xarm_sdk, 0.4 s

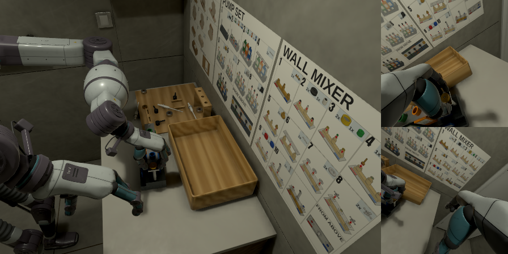R 613 -354 1211, 1 0 -100, 100 0 1, 119, tips 21 -14 152, 30 130 154, 6 130 154. L 706 -98 1023, -2 -1 -100, -98 -18 2, 33, tips 21 -32 153, 33 -84 155, 9 -86 155. Camera 765 -637 1711, 10 72 -69, 99 -11 2
right.set_servo_cartesian([612.6, -353.6, 1210.5, 179.7, -0.1, 90.1])
right.set_gripper_position(850)
right.move_thumb(21.3, -13.7, 151.9)
right.move_index(29.9, 129.7, 153.6)
right.move_middle(5.8, 130.3, 154.5)
left.set_servo_cartesian([705.8, -98.1, 1022.9, 179.0, -0.2, -79.5])
left.set_gripper_position(233)
left.move_thumb(21.3, -31.7, 153.4)
left.move_index(33.4, -83.8, 154.7)
left.move_middle(9.4, -85.6, 154.9)

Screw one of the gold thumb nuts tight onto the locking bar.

right.set_servo_cartesian([612.6, -353.9, 1210.1, 179.7, -0.1, 90.1])
right.move_thumb(21.2, -13.5, 151.9)
right.move_index(30.0, 129.5, 153.6)
right.move_middle(5.7, 130.2, 154.5)
left.set_servo_cartesian([706.8, -98.5, 1021.7, 179.0, 0.3, -58.9])
left.set_gripper_position(208)
left.move_thumb(21.2, -33.5, 153.3)
left.move_index(33.4, -82.0, 154.7)
left.move_middle(9.1, -81.3, 153.8)
